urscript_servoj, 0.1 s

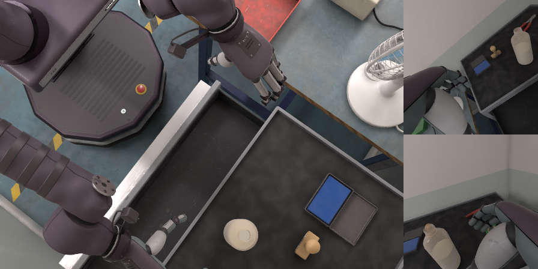R joints 12 23 8 89 3 12 30, 757 -286 1126, 40 62 -67, 84 -54 1, 98, tips 15 -15 139, 21 98 140, 4 98 141, -12 99 136, -28 102 121. L joints -22 22 13 94 -52 52 55, 639 32 1195, 0 0 -100, -100 0 0, 114, tips 15 24 137, 21 -109 141, 4 -109 141, -13 -110 136, -28 -111 118. Torso joints 540. Camera 736 -239 2010, -11 16 -98, 80 59 1
servoj([0.2070, 0.4099, 0.1430, 1.5505, 0.0527, 0.2047, 0.5188]) # right
rq_move(36) # right
set_thumb([0.015, -0.015, 0.139]) # right
set_index([0.021, 0.098, 0.140]) # right
set_middle([0.004, 0.098, 0.141]) # right
set_ring([-0.012, 0.099, 0.136]) # right
set_little([-0.028, 0.102, 0.121]) # right
servoj([-0.3882, 0.3886, 0.2201, 1.6363, -0.9132, 0.9076, 0.9653]) # left
rq_move(0) # left
set_thumb([0.015, 0.024, 0.137]) # left
set_index([0.021, -0.109, 0.141]) # left
set_middle([0.004, -0.109, 0.141]) # left
set_ring([-0.013, -0.110, 0.136]) # left
set_little([-0.028, -0.111, 0.118]) # left
set_torso([0.540])

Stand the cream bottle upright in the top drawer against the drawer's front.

servoj([0.1603, 0.4832, 0.1100, 1.5030, 0.0644, 0.1489, 0.5739]) # right
set_index([0.021, 0.099, 0.141]) # right
set_ring([-0.013, 0.099, 0.136]) # right
set_little([-0.028, 0.102, 0.120]) # right
servoj([-0.3882, 0.3879, 0.2206, 1.6365, -0.9120, 0.9086, 0.9646]) # left
